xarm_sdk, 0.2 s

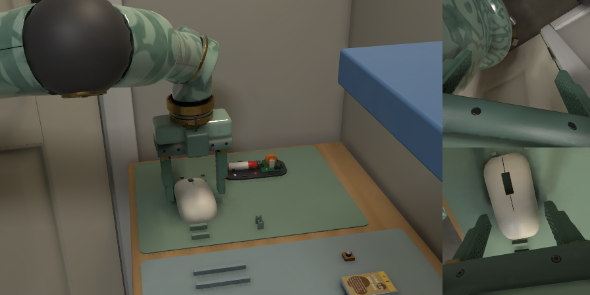R 393 -544 814, 0 0 -100, 51 -86 0, 70. L 18 252 527, 7 0 -100, 32 95 2, 110. Camera -280 -809 1256, 84 28 -46, 30 -95 -2
right.set_servo_cartesian([393.1, -544.5, 813.7, -179.9, 0.2, 30.6])
right.set_gripper_position(544)
left.set_servo_cartesian([17.8, 252.4, 526.8, 178.7, 3.8, 161.4])
left.set_gripper_position(850)

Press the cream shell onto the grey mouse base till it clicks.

right.set_servo_cartesian([392.0, -544.1, 801.2, -179.9, -0.3, 31.1])
left.set_servo_cartesian([17.6, 252.5, 527.0, 178.7, 3.8, 161.4])
